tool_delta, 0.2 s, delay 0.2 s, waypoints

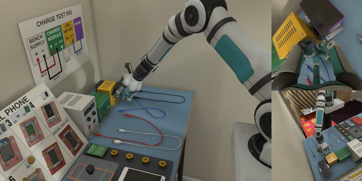R -99 604 1025, -58 77 25, 70 64 -32, 1, tips 0 -1 128, 19 -6 147, 8 7 133, -9 9 132, -20 -6 147. Base. Camera 647, -2 50 87, 100 4 0

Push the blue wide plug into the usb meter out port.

R497494503506497496499t500502498i500500500m492493493r505496495l500500500 B501500500
